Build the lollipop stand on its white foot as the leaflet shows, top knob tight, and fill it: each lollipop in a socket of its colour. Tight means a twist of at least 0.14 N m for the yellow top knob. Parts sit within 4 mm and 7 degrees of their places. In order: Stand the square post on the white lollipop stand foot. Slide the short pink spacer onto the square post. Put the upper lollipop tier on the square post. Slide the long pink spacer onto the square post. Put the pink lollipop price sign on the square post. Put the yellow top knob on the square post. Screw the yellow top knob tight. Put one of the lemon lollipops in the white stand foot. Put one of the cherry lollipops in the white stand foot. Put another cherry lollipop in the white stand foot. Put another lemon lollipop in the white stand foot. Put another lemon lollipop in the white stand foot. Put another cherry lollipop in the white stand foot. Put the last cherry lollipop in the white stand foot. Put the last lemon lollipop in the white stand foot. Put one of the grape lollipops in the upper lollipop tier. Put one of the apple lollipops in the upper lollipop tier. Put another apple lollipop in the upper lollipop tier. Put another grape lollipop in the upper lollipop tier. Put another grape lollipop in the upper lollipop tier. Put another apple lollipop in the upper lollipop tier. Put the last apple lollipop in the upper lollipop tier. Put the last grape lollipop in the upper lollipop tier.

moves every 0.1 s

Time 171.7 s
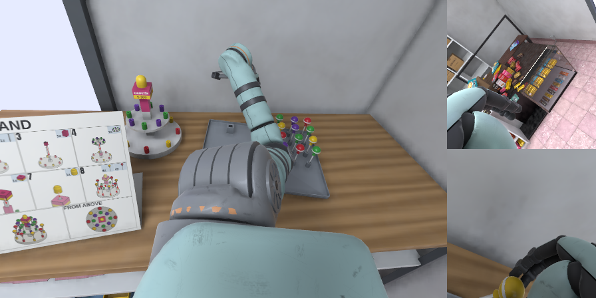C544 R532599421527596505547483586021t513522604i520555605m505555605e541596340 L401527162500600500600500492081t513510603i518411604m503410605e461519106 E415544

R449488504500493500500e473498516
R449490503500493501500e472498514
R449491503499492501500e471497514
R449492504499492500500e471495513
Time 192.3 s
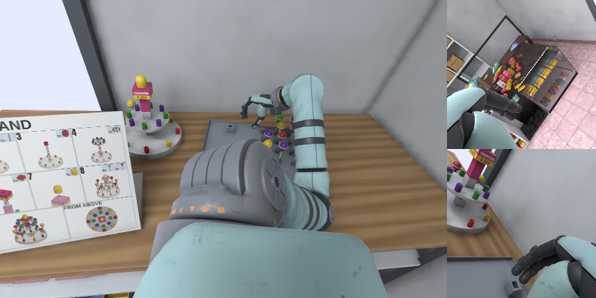C544 R533603388477597501442485580034t513516605i520562606m506562606e558605311 L401527162499600500600501492081t513510603i518411604m503410605e461519106 E415544

R552508507500499501500e508492499
R551509508501499501500e508491502
R549510508501499501500e508489505
R545510506500500501500e507489507 L500499500
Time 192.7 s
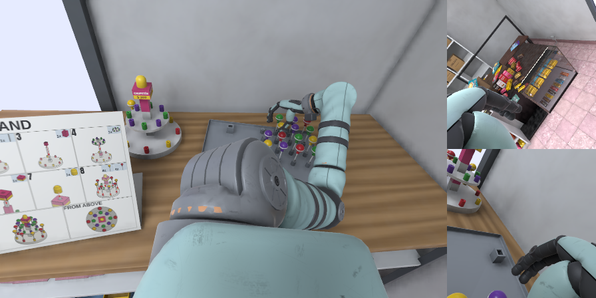C544 R555607391473596501441483579034t513516605i520562606m506562606e562601312 L401527162499600500600501492081t513510603i518411604m503410605e461519106 E415544

R536510505e504491507
R522511504500500500500
R509510502
R502506501
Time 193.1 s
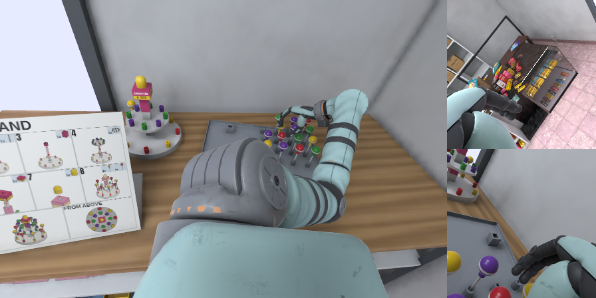C544 R563612393472596501441482579034t513516605i520562606m506562606e563599314 L401527162499600500600501492081t513510603i518411604m503410605e461519106 E415544

hold
hold
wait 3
R499499500
hold
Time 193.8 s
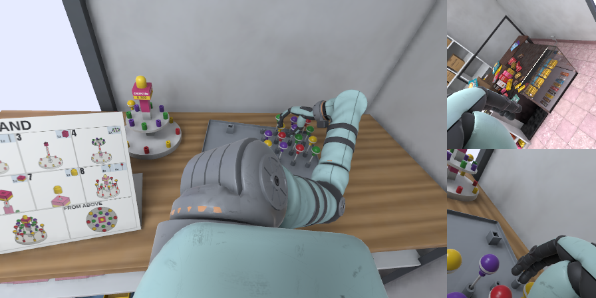C544 R563613393473596501441483579034t513516605i520562606m506562606e562599314 L401527162499600500600501492081t513510603i518411604m503410605e461519106 E415544

R499498500
R499498500
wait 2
R500503499
R500508498
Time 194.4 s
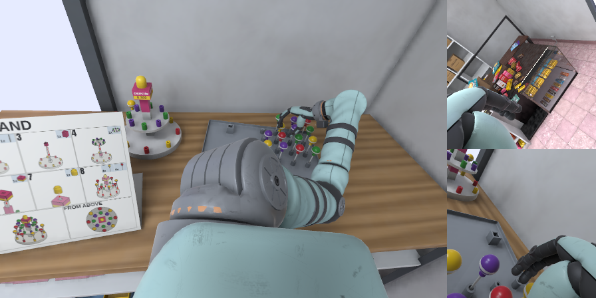C544 R563613393473596501441483579034t513516605i520562606m506562606e562599314 L401527162499600500600501492081t513510603i518411604m503410605e461519106 E415544

R499511498
R498511499t500503500i500495500m500496500
R498508500500500499500t500506500i500493500m500494500
R499504500i500493500m500494500
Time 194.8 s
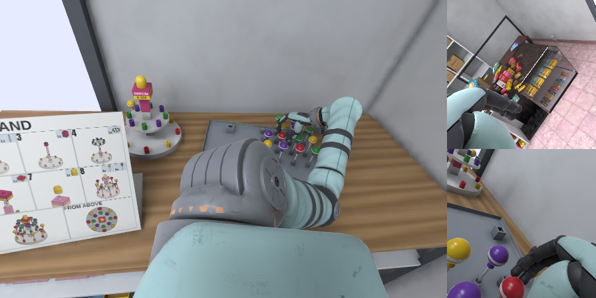C544 R563618392473596501441483579028t513518605i520559606m506559606e560602313 L401527162499600500600501492081t513510603i518411604m503410605e461519106 E415544

Rt500505500i500493499m500494499
Rt500499500i500498499m500494499
Rt500502499i500497499m500498499
Rt500508498i500497499m499498499
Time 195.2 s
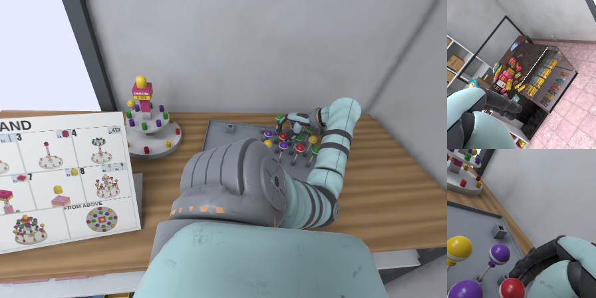C544 R563619392474596501441483579023t513518605i520554605m506554605e560602313 L401527162499600500600501492081t513510603i518411604m503410605e461519106 E415544

Rt501513497i499496499m499498499
Rt501510498
R499497499
R499490499m500496498
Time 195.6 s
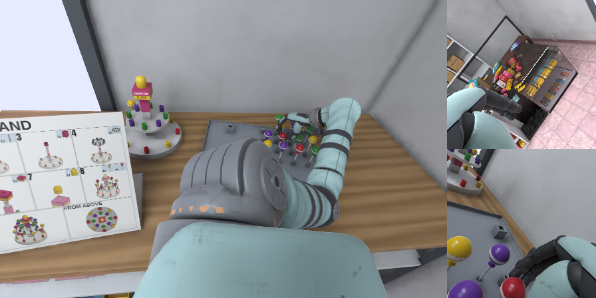C544 R562619392474596501441483579021t513521604i520555605m505555605e560602313 L401527162499600500600501492081t513510603i518411604m503410605e461519106 E415544

R499481500i500495499e505494503
R497474504500499500500e506490507
R492472509500498500500
R482477520500497501500
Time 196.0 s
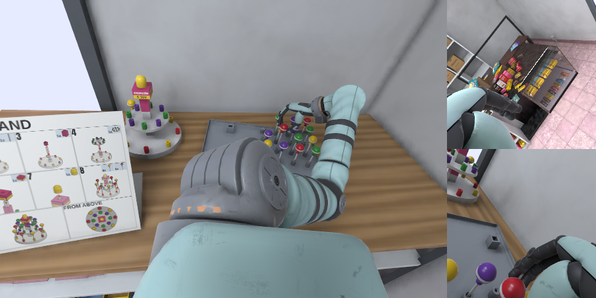C544 R561609394474597501440483578021t513521604i520554605m505555605e563597316 L401527162499600500600501492081t513510603i518411604m503410605e461519106 E415544

R472485531500497501500m500497499
R464492535500497500500
R460496534500496500500t501511498i499495499m500496499e479495532
R456497529500496500500i499494499e476498529
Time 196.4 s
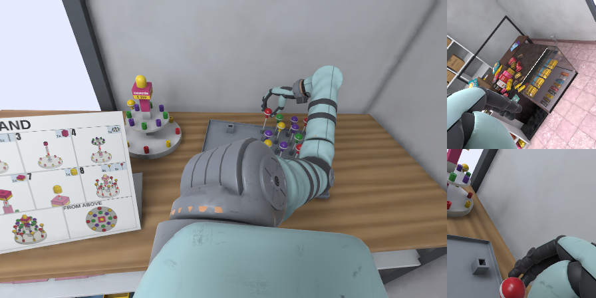C544 R546605408473596498436483575021t513521604i521554605m505555605e557593329 L401527162499600500600501492081t513510603i518411604m503410605e461519106 E415544

R452497525500496500500m500495499e476499524
R450497520500496500500e477500521
R450497516500496500500e476501519
R449497514500495500500e476501517
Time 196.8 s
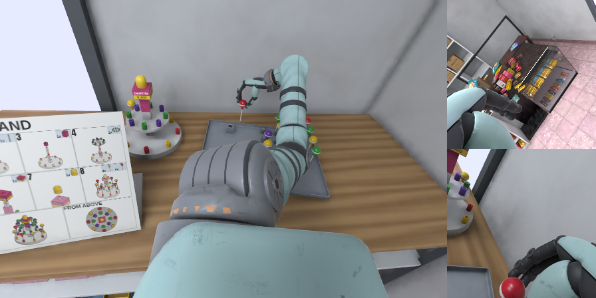C544 R525605418473596495431484571021t513521605i521554606m505555606e547593338 L401527162499600500600501492081t513510603i518411604m503410605e461519106 E415544

R448497511500495500500e475501516
R448497509500496500500
R448496507500496500500
R448496505500495501500
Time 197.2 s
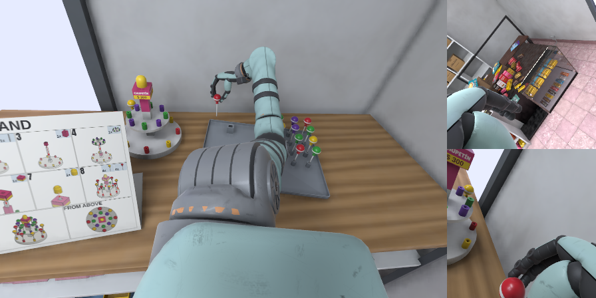C544 R502604422475596493426485566021t513521605i521554606m505555606e536592345 L401527162499600500600501492081t513510603i518411604m503410605e462519106 E415544

R448496504500495501500
R447497503500495500500e470499511
R447497503500496501500
R448497503500496501500
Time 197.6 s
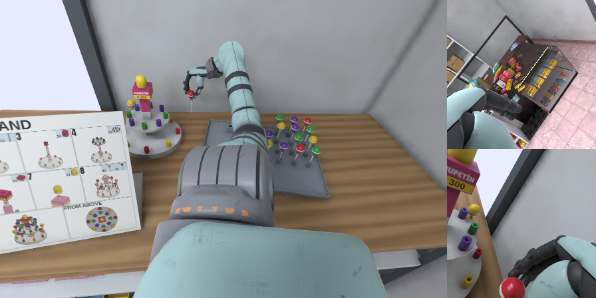C544 R478603424475596490421485560021t513521605i521554606m505555606e524591350 L401527162499600500600501492081t513510603i518411604m503410605e462519106 E415544

R448497502500496500500
R448496502500496500500
R450497503500496501500
R455500503501497501500
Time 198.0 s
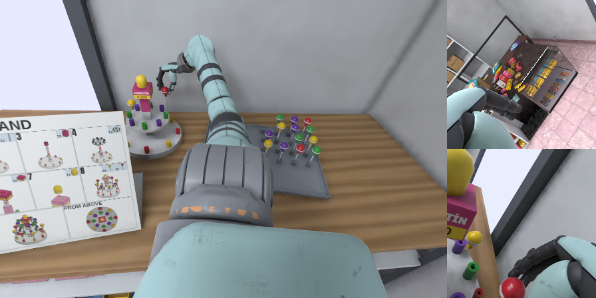C544 R455603425476596488418486555021t513521605i521554606m505555606e510586355 L401527162499600500600500492081t513510603i518411604m503410605e462519106 E415544

R464504501501498501500
R479508500500498501500
R493510500
R500506499
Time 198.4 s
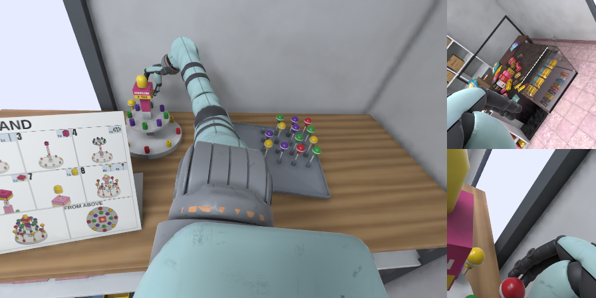C544 R444607426476596487416486553021t513521605i521554606m505555606e502584356 L401527162500600500600500492081t513510603i518411604m503410605e462519106 E415544

hold
hold
hold
hold
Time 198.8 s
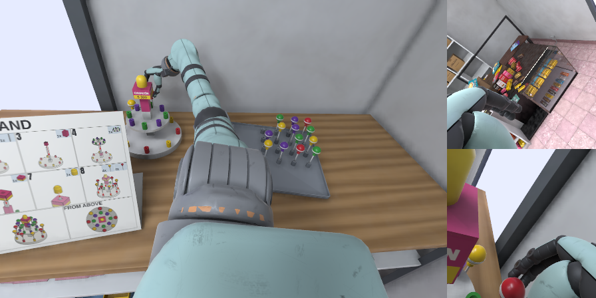C544 R444608426476596487416486553021t513521605i521554606m505555606e502585356 L401527162499600500600500492081t513510603i518411604m503410605e462519106 E415544

hold
hold
R502498498
Ri498493498
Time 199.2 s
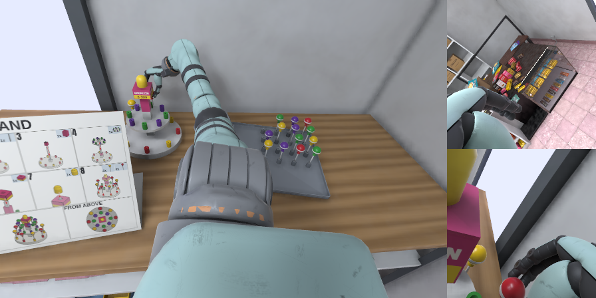C544 R445608426475596487416486553021t513521605i521554606m505555606e502585355 L401527162500600500600500492081t513510603i518411604m503410605e462519106 E415544

hold
hold
hold
R501499501498500502500
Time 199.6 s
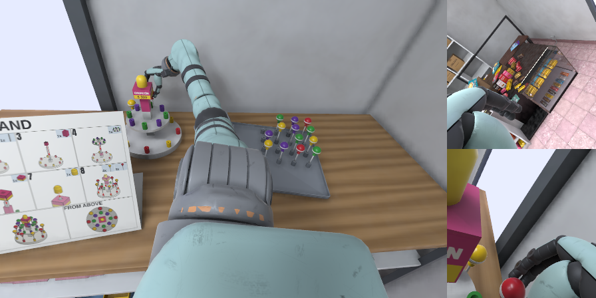C544 R445608426476596487416486553021t513521605i520554606m505555606e502585355 L401527162500600500600500492081t513510603i518411604m503410605e462519106 E415544

R500500501497500502500
R500501500498500501500
R501501500
R501502499
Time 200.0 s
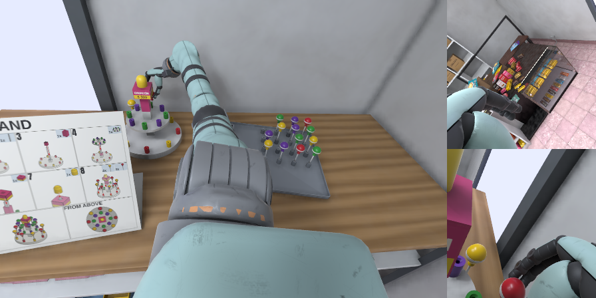C544 R444609426474595484417486553021t513521605i520554606m505555606e501584356 L401527162500600500600500492081t513510603i518411604m503410605e462519106 E415544

R501503499
R501503499
R501503499
R501504499
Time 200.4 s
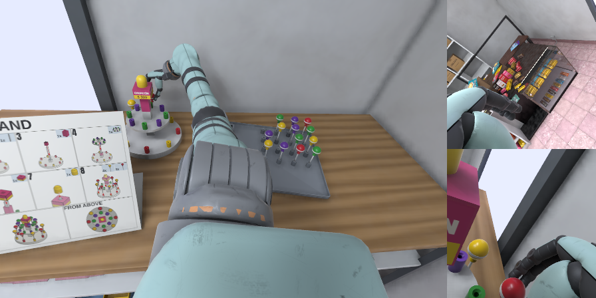C544 R444611426474595484417486553021t513521605i520554606m505555606e501584356 L401527162500600500600500492081t513510603i518411604m503410605e462519106 E415544

R501504499
R501503499
R501502499500500501500t500506499i500497499m500498499
Rt499500500i500499500m500499500
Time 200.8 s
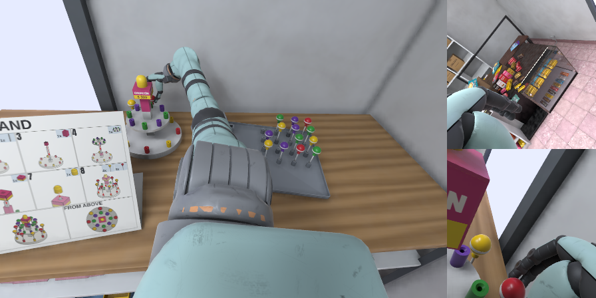C544 R444614426473595484417485553021t513521605i520554606m505555606e501585355 L401527162500600500600500492081t513510603i518411604m503410605e462519106 E415544

Rt500499500i500501500m500501500
Rt500499500i500502500m500502500
Rt501498500i500503500m500503500
Rt500498500i500503500m500503500
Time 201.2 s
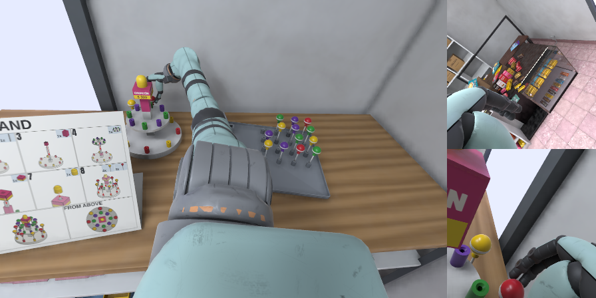C544 R444614426473595484417485553026t513518605i520557606m505558606e501585355 L401527162500600500600500492081t513510603i518411604m503410605e462519106 E415544

Rt500497500i500506500m500504500
Rt500499500i500504500
hold
hold
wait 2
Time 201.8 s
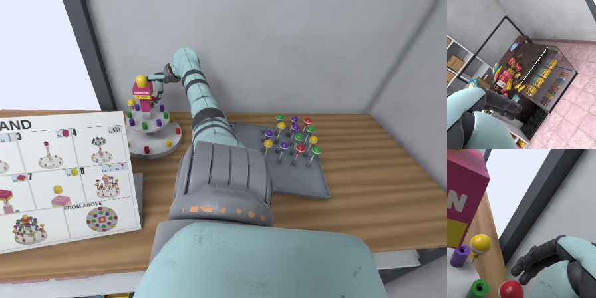C544 R444614427473595484417485553032t513517605i520561606m505561606e501585355 L401527162500600500600500492081t513510603i518411604m503410605e462519106 E415544

R503490500
R507482501t500499500i500501500m500501500
R516481499500501499500
R527484497501501498500e517505498
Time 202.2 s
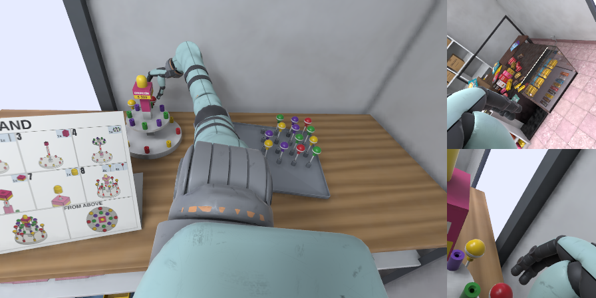C544 R448608427473595484417486554033t512517605i520562606m505562606e503584356 L401527162500600500600500492081t513510603i518411604m503410605e462519106 E415544

R538490493501501498500
R547495490501502497500
R551498489502502497500
R552499489502502497500
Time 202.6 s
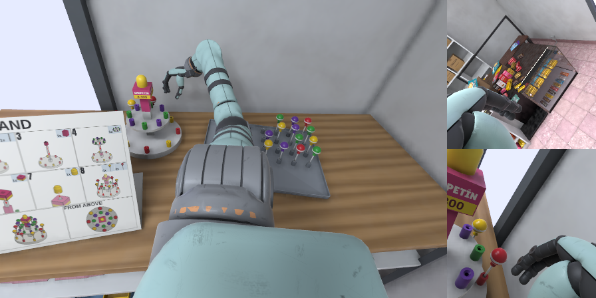C544 R467606424477597488418487556033t512516605i520562606m505562606e517590353 L401527162500600500600500492081t513510603i518411604m503410605e462519106 E415544

R552499489501502496500
R551500489501502496500e530507487
R551500489501502496500e528506486
R552499489501502496500e529503486
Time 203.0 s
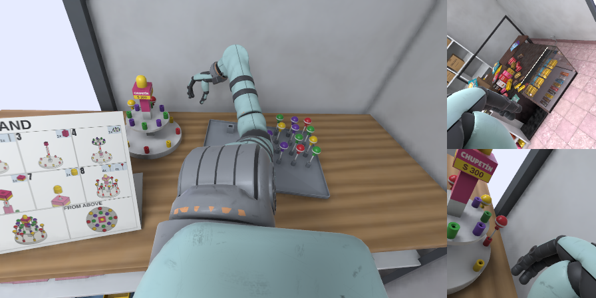C544 R489606420482598491419490558033t512516605i520562606m505562606e531593347 L401527162500600500600500492081t513510603i518411604m503410605e462519106 E415544

R552499489501502496500
R552499489501502496500
R551500489502502496500
R551500489502502496500e523500485
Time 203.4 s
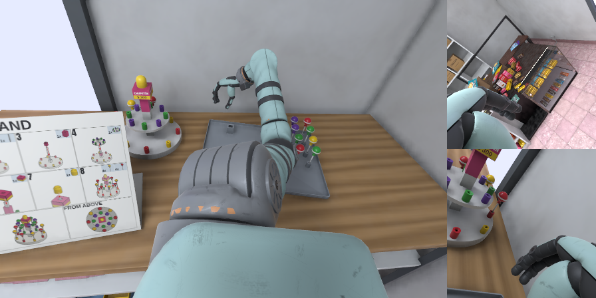C544 R511607416487599495421493561033t512516605i520562606m505562606e544594340 L401527162500600500600500492081t513510603i518411604m503410605e461519106 E415544

R551499490501502495500e521497487
R551499490501502495500e521495487
R551500489501502496500e520495486
R551500489501502496500e519494487
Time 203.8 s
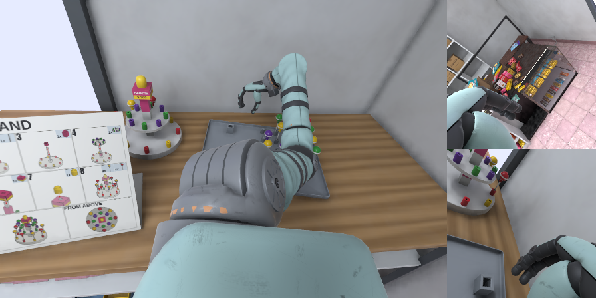C544 R534607411493600497423496563033t512516605i520562606m505562606e553592334 L401527162499600500600500492081t513510603i518411604m503410605e461519106 E415544

R550499490501502496500e517493489
R550499490501502496500e516492490
R546502490501502496500e513494490
R539504492501501497500
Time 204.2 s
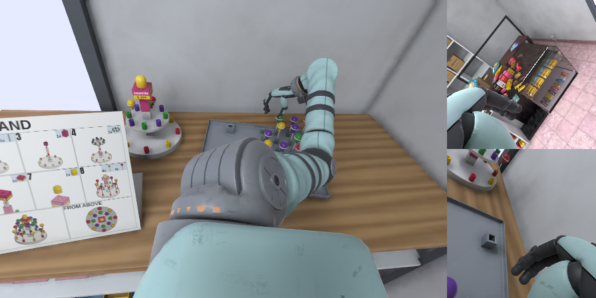C544 R556608407498600499424499565033t512516605i520562606m505562606e560589329 L401527162499600500600501492081t513510603i518411604m503410605e461519106 E415544

R525508495501501498500
R512511497
R504507499
R500501500500500499500
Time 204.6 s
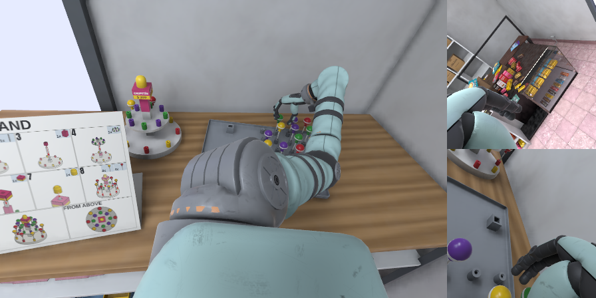C544 R563612406499600500425499566033t512516605i520562606m505562606e561589328 L401527162499600500600501492081t513510603i518411604m503410605e461519106 E415544

hold
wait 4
R499498500
hold
hold
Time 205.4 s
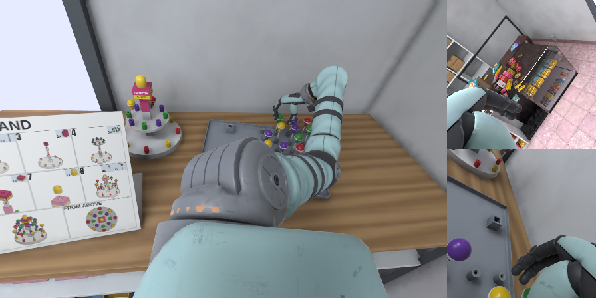C544 R563612406500600500425500566033t512516605i520562606m505562606e561589328 L401527162499600500600501492081t513510603i518411604m503410605e461519106 E415544

hold
R501500499
R502502498
R502505498
R502507498
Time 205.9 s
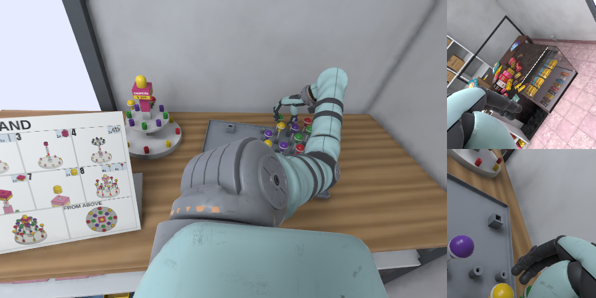C544 R564614406500600500425500566033t512516605i520562606m505562606e561590328 L401527162499600500600501492081t513510603i518411604m503410605e461519106 E415544

R501509499
R500510499t500504500i500495500m500496500
R500507499t500506500i500493500m500494500
R500503500t500506499i500492499m500494499
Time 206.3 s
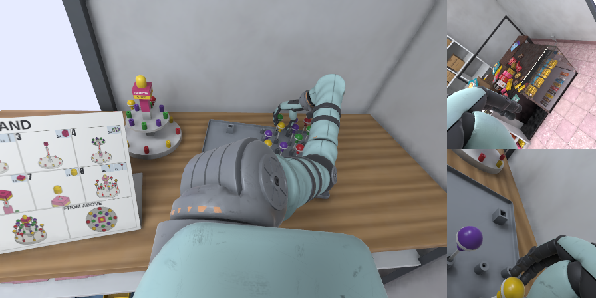C544 R564618406500600500425500566027t513519605i520558606m505559606e560592327 L401527162499600500600501492081t513510603i518411604m503410605e461519106 E415544

R500501500t500506499i500492499m500494499
Rt500501500i500498500m500499500
Rt501505499i499498499m500498499
Rt501510498i499496499m500497499
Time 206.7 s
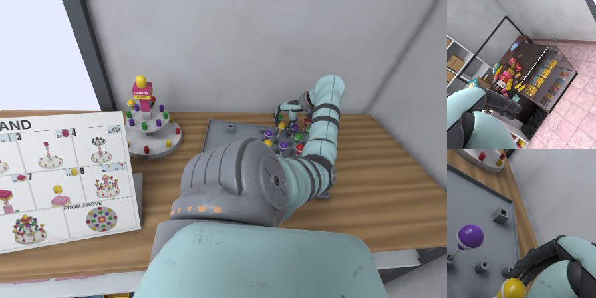C544 R564618406500600500425500566023t512520605i520555606m505556605e560592327 L401527162499600500600501492081t513510603i518411604m503410605e461519106 E415544

Rt501513497i499494498m500495498
Rt501511497
R500497499t501511497m500494498
R500490499
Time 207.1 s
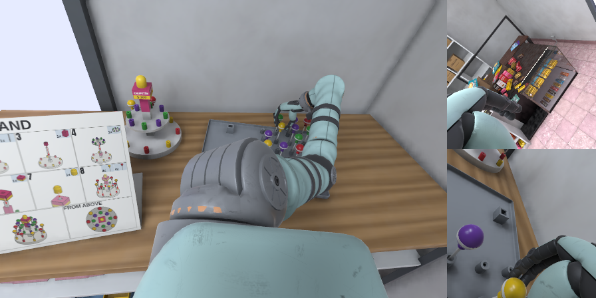C544 R564618406500600500425500566021t513522604i520554605m505556605e560592327 L401527162499600500600501492081t513510603i518411604m503410605e461519106 E415544

R499482499
R491479497e503497499
R481480495500499500500e500502498
R467484491500497500500e498508494
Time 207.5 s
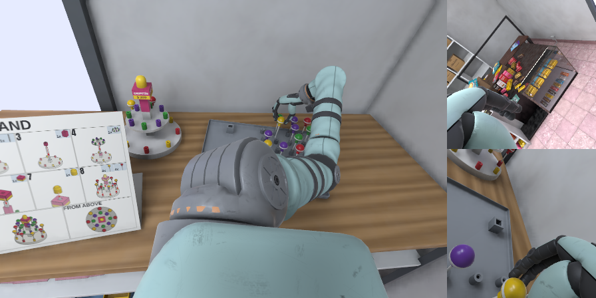C544 R560611405500600500425500566020t513522604i520554605m506556605e561591326 L401527162499600500600501492081t513510603i518411604m503410605e461519106 E415544

R455490488500496500500e497513491
R450493486500496500500e496513492
R448494485500496501500e494512495
R448494485500495501500e493510497
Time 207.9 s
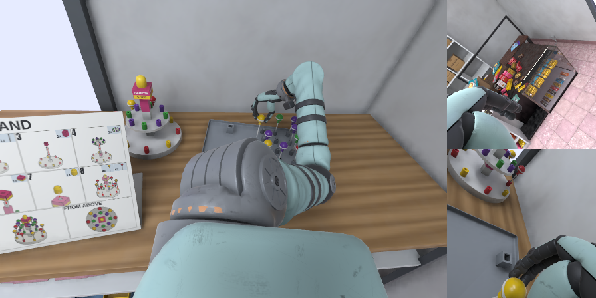C544 R539608399501600501421500561020t513522604i520554605m506556605e559597323 L401527162499600500600501492081t513510603i518411604m503410605e461519106 E415544

R449494486500495501500e493508500
R449494486500495501500e492507503
R448494486500495501500e491505505
R448494486500495501500e490504507
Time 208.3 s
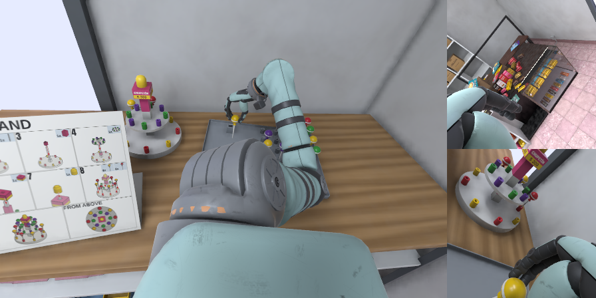C544 R517605393501600502417500556020t513522604i520554605m506556605e556600324 L401527162499600500600501492081t513510603i518411604m503410605e461519106 E415544

R448494486500495501500e488503510
R448495486500495501500e486502513
R449494486500495500500e484501515
R449494486500495500500e482500517
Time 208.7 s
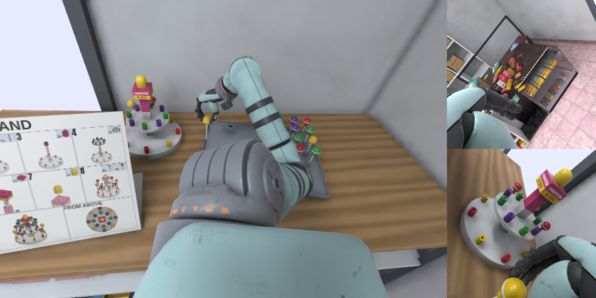C544 R494604387502600502413500549020t513522604i520554605m506556605e550601329 L401527162499600500600501492081t513510603i518411604m503410605e461519106 E415544

R448494487500495501500e480499519
R448494488500495501500e477498520
R448493488500495501500e474497521
R448493489500495501500e472496521
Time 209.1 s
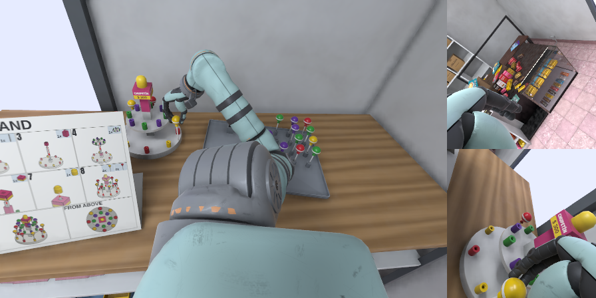C544 R474602382502600502410500544020t513522604i520554605m506556605e540599338 L401527162499600500600501492081t513510603i518411604m503410605e462519106 E415544

R449494490500496501500e469495521
R448493493500496501500e465494520
R448493496501496501500e461493519
R450495503501496501500e459493516
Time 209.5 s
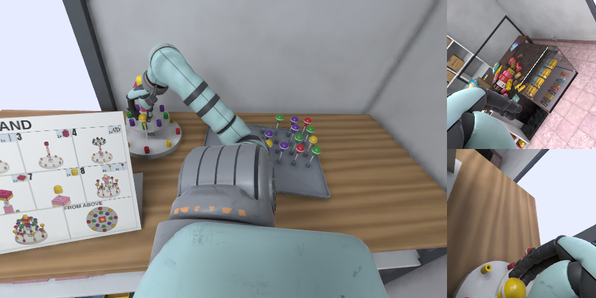C544 R448600378501600503407500537020t513522604i520554605m506556605e525596347 L401527162499600500600501492081t513510603i518411604m503410605e462519106 E415544

R453499509500496501500e459495512
R464508510501497501500e467502504
R478516508501498501500e479509496
R490517504e489511493
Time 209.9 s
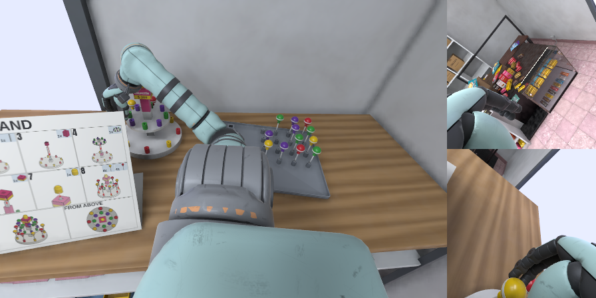C544 R432604382501600502406501533020t513522604i520554605m506556605e512596349 L401527162500600500600500492081t513510603i518411604m503410605e462519106 E415544

R498513501501499501500
R501507500
hold
hold
